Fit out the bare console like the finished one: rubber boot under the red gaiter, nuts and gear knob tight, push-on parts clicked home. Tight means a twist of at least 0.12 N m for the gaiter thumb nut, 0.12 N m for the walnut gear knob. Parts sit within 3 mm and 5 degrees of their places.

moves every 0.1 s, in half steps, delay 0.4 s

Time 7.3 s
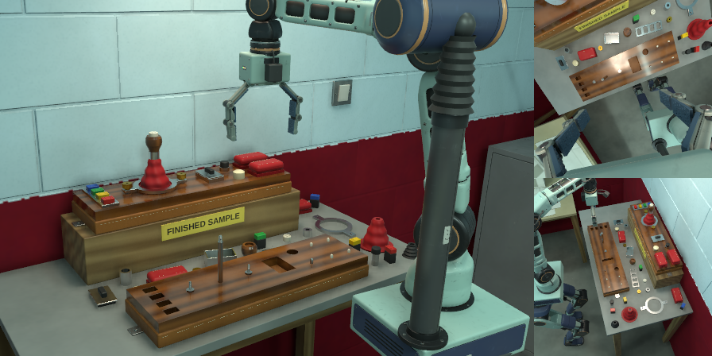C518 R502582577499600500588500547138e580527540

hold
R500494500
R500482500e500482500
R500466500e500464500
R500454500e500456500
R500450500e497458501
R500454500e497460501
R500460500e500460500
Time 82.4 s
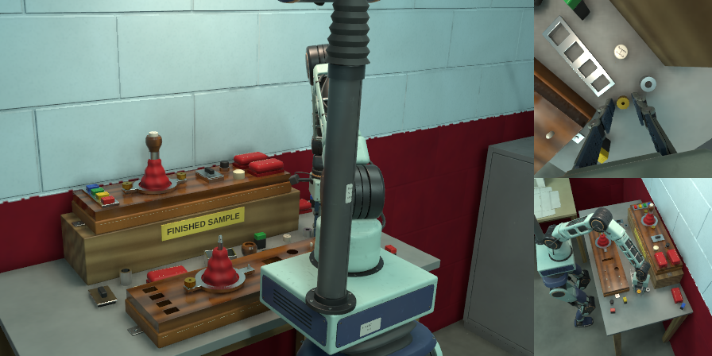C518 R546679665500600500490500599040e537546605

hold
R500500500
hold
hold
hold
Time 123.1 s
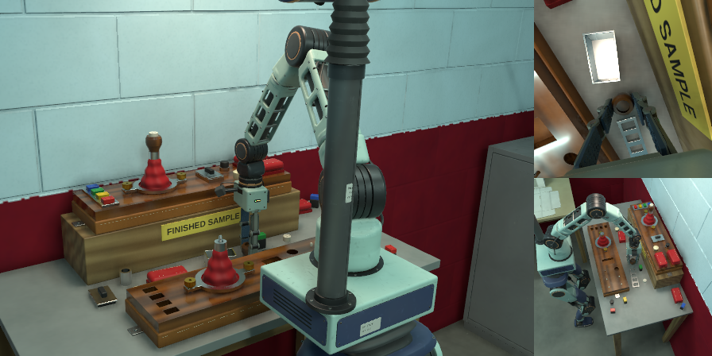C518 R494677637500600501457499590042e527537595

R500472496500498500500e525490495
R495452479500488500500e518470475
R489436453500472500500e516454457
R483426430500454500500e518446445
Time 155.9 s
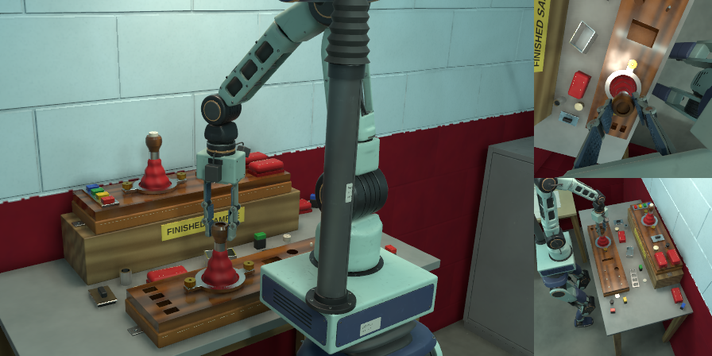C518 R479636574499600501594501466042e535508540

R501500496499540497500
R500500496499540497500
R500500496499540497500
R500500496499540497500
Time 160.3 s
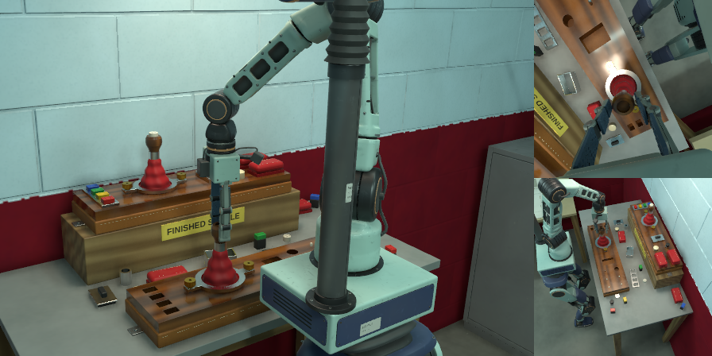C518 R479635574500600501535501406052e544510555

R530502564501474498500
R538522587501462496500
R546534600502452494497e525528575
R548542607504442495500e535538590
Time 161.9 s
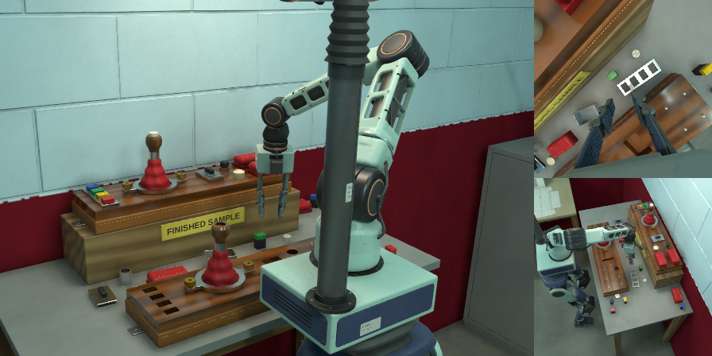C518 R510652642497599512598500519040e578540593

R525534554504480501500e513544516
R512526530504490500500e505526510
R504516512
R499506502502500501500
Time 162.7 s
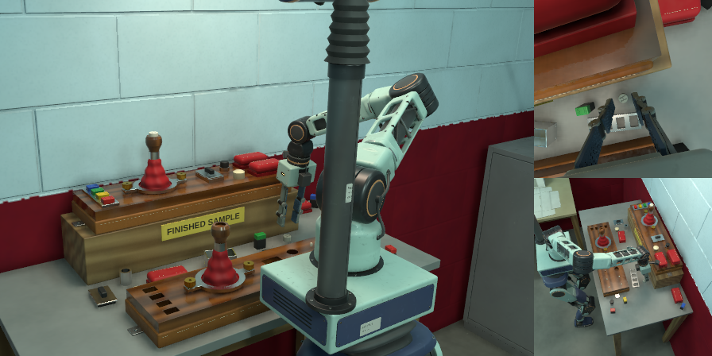C518 R522668668490598514581499558040e589564604

R499512497
R500528496
R500540496
R501542498501500498500
R500534500
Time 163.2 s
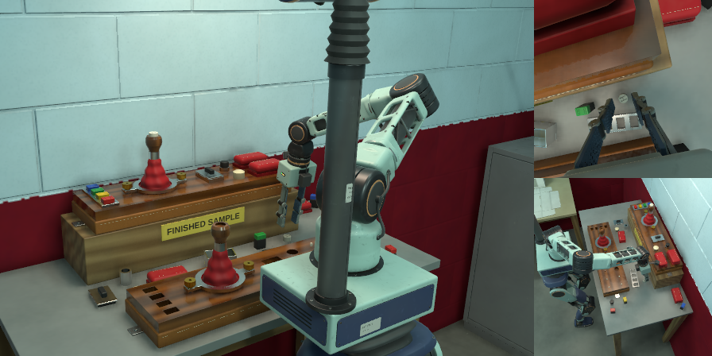C518 R522668668490598515581500558040e589564604

R498520499
R500508500
R500502500
hold
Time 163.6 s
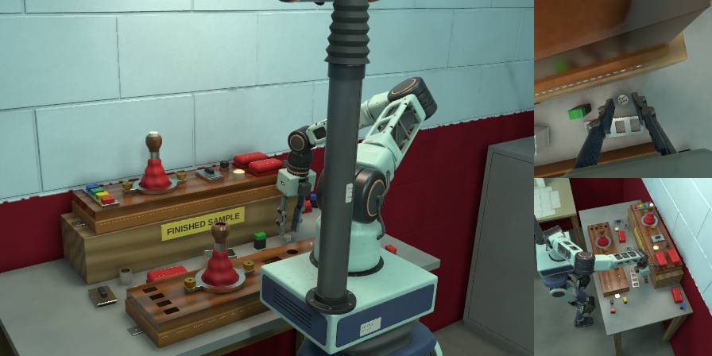C518 R523675667491598515581499558040e588567605

R500500500500500500475
hold
hold
hold
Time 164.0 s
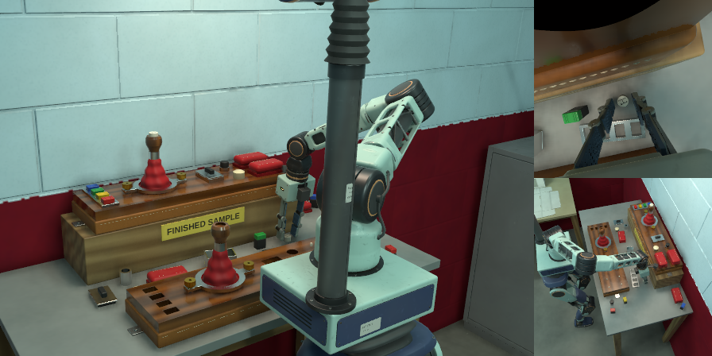C518 R522678667491598515581499558040e587568606

hold
hold
hold
R500500500500500500490
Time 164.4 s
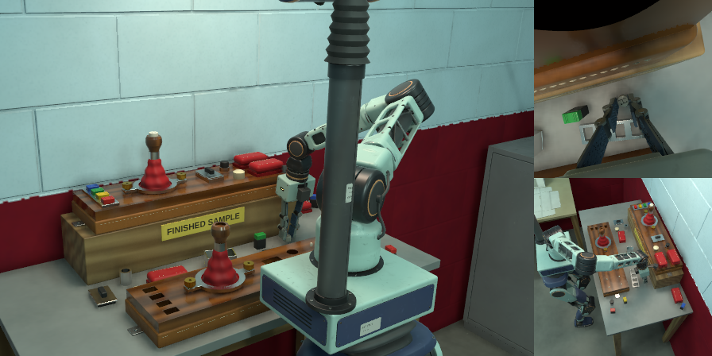C518 R522678667491598515581499558023e587568606

hold
hold
hold
hold
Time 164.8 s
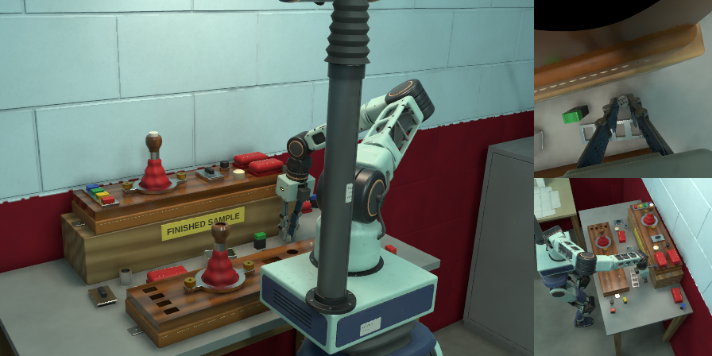C518 R522678667491598515581499558022e587568606

R498484495500498500500e506496496
R493466485500496500500e509484488
R483454460500490500500e507468481
R471448434498482499500e507456475
R463440416498472499500e507450470
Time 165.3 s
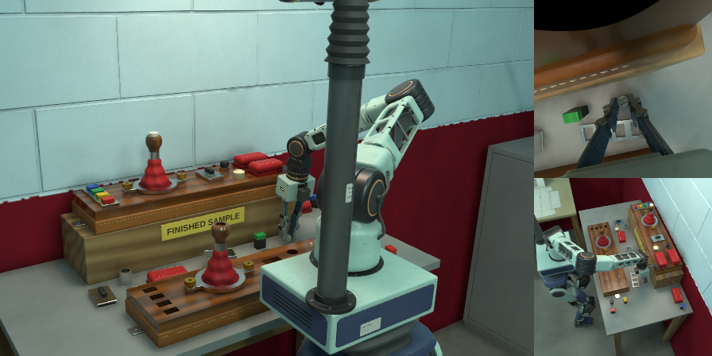C518 R522678667491598515581499558022e587568606

R456436405498464499500e510452467
R454436400498458499500e512460468
R455438398497454501500
R455440398497450501500
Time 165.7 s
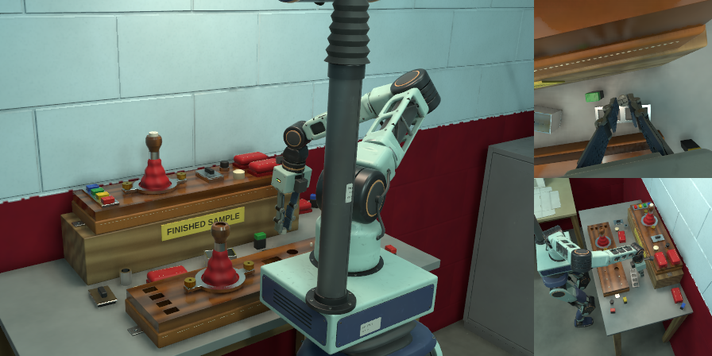C518 R518667656490598514575498566022e589561602

R453438397497448501500e506478479
R453438397498446499500e502486488
R453440397498446499500e498490493
R453440397497446501500e492494499
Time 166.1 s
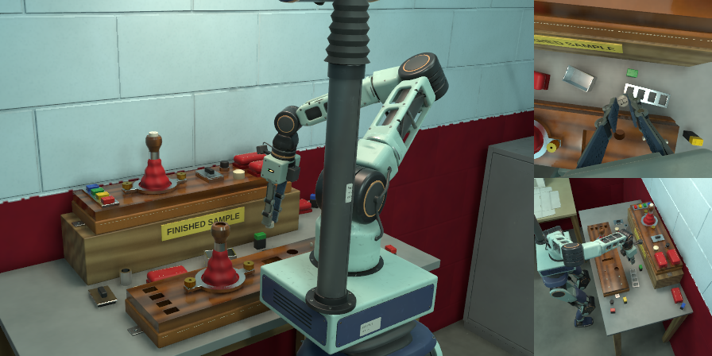C518 R508653635486599510550499587022e591551595

R453440395497448501500e487496506
R453440395497450501500e475494510
R453444397496454499500e467492515
R452448399496460499500e458492521
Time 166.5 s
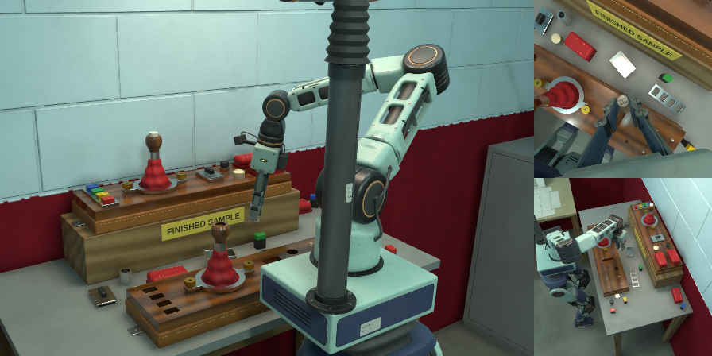C518 R497640612484599504512498599022e591546591

R456456405497464501500
R463472420497474501500
R472488438497482501500
R483504466
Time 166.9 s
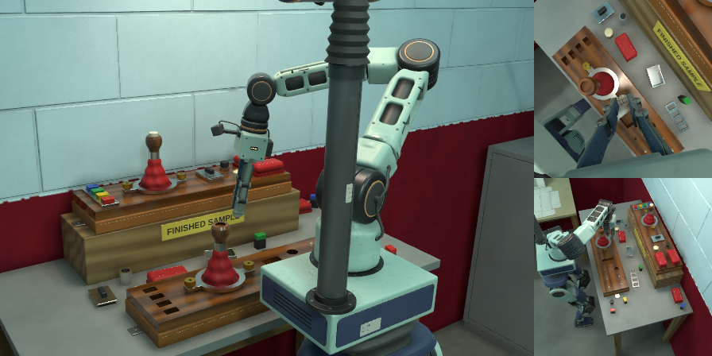C518 R487628590485599497477499597022e586544592

R494514487
hold
hold
hold
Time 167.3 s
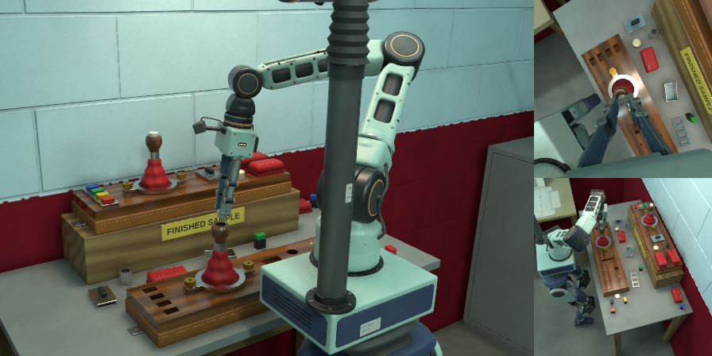C518 R480623574485599494460500592022e577541594

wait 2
R498506499500498500500
R498510499500496500500
R498514499
R500516500
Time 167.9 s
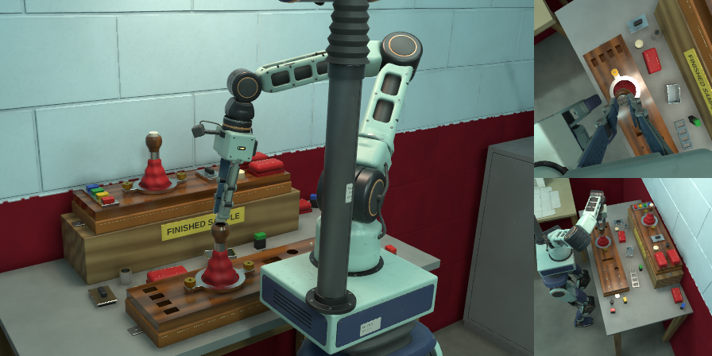C518 R480625574485599493460500592022e576541595

R502512501
hold
hold
hold
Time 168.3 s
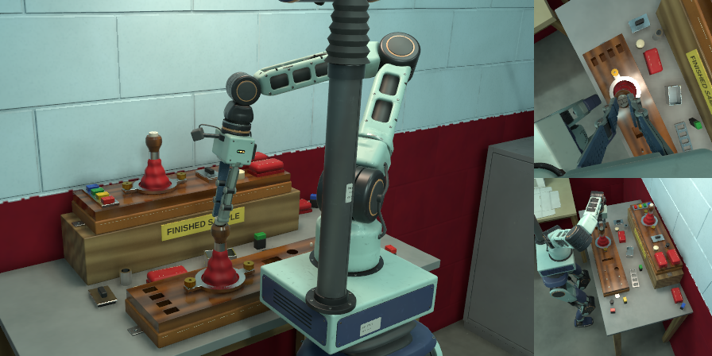C518 R480627574485599493459500591022e575541596

R498508499
R498516499
R500520500
R498522499
R498524499
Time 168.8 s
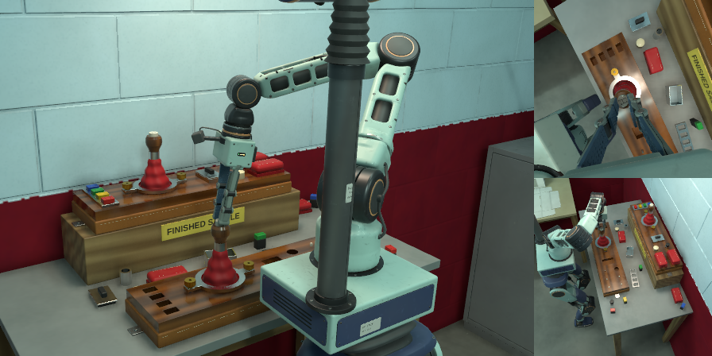C518 R480628574485599493459500591022e575541596

hold
hold
R498510499
R498500499498500499510
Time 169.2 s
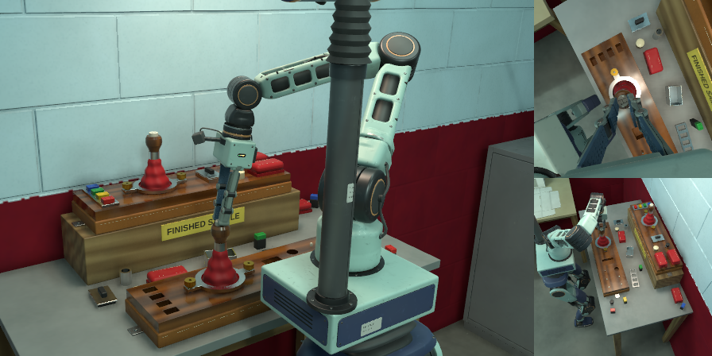C518 R480628574484599493459500591022e574541596

R500498500
hold
R500498500
R499496502
R499480504
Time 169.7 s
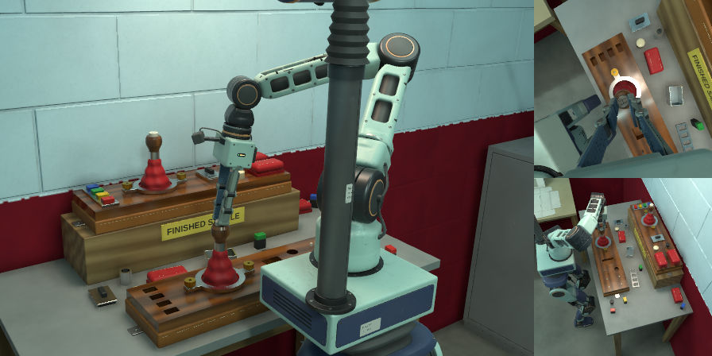C518 R480628574484598493459500591026e575542596

R498466510
R498474533501502496500
R494492562502504494513e492506510
R490524586503506492500e480514520
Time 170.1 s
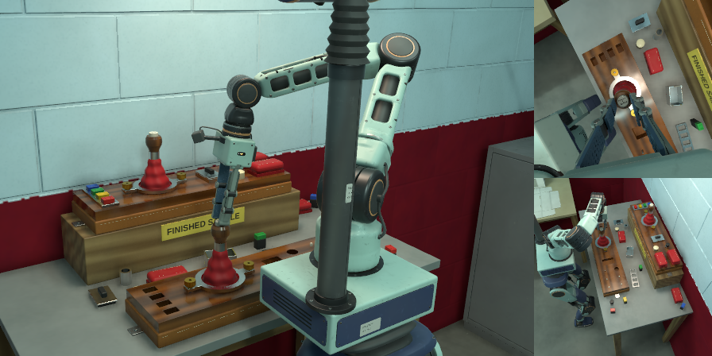C518 R480627574485599492459500591032e575542596

R490550603505508491529e467516526
R490566607506510489500e459518530
R489574605507510488515e453524536
R490584603506510489500e452534538
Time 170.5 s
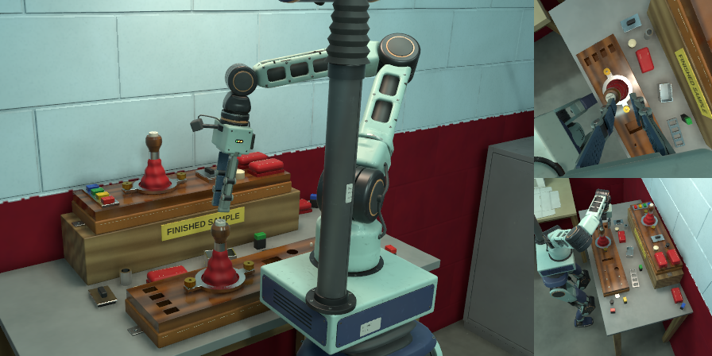C518 R479623584487599494460501592034e575542596

R491590595505510491500e454542538
R494596581505508493500e460552539
R493600566504504495500e465556536
R494592545505502498500e473550528
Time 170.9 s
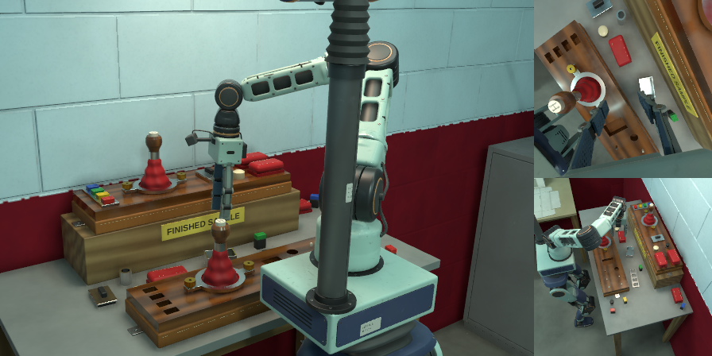C518 R477638607495600497467501594066e566547603

R497576525
R499552508
R499528502
R500512500
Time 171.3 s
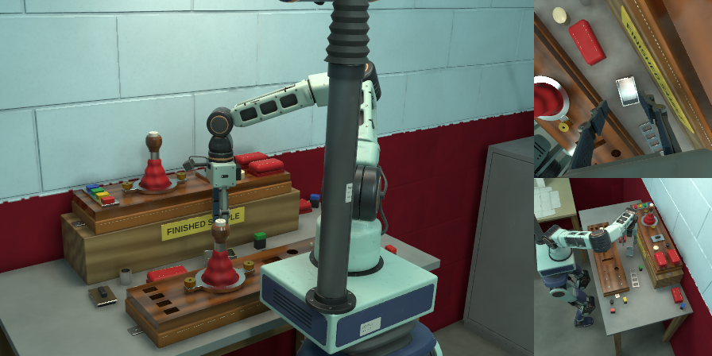C518 R475659623501600499471502596066e557558612

R498504499500500500500
hold
R500500500
hold
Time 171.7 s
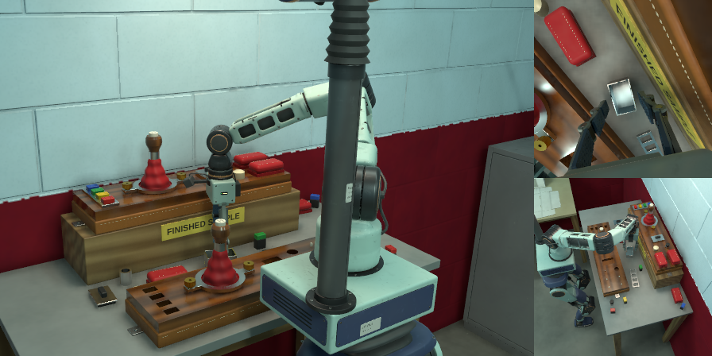C518 R475669625501600500472500596066e555564615

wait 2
R500514500
R501526498
R501526498
R500518500
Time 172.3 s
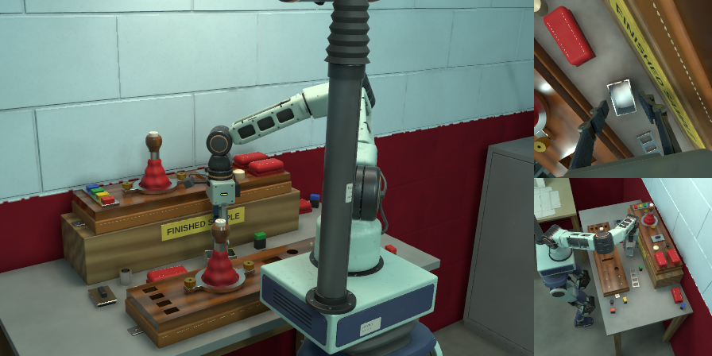C518 R475669625501600500472500596066e554564615

R500510500502500501500
hold
hold
R502500501500500500475
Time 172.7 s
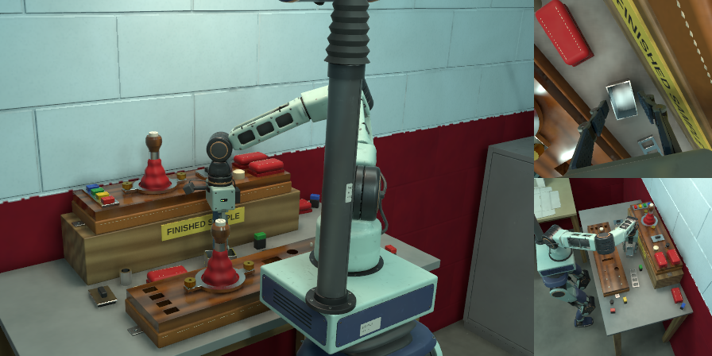C518 R475673625501600500471500596066e554566616

hold
hold
hold
hold
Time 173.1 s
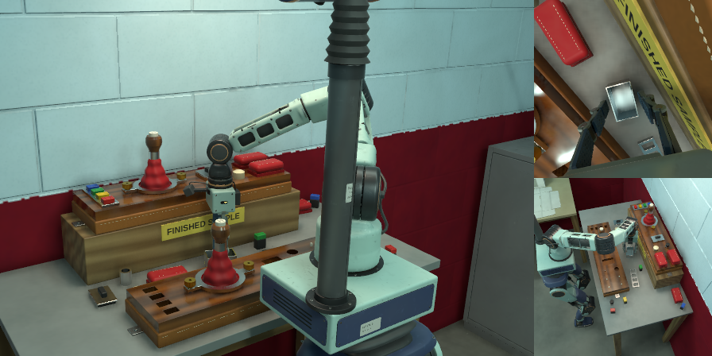C518 R475674625501600501472499596066e553566616

hold
hold
hold
hold
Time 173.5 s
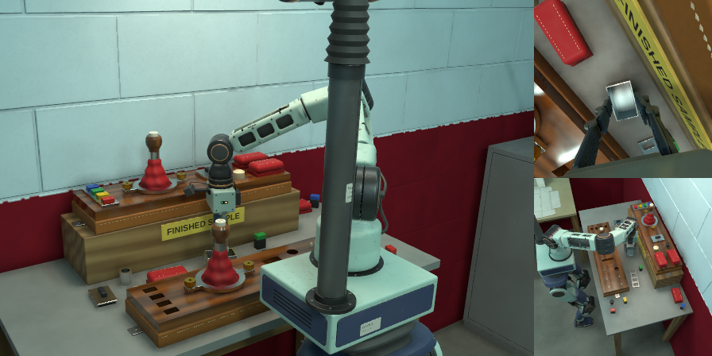C518 R475674625501600501471499596049e553566616

hold
R500480500e505496498
R503460499500502500500
R511442493500506500500
R521434484500512500500
R536436473500526500500e541452470
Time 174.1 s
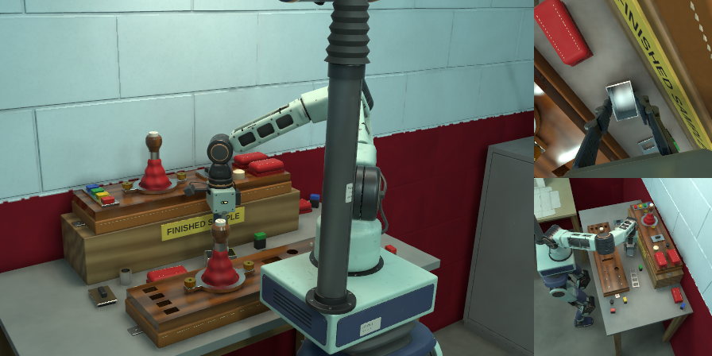C518 R475674625501600501471499596049e554566616

R551448466498540499500
R562464459498556499500
R569476453498570499500
R574486451498580499500e547440441
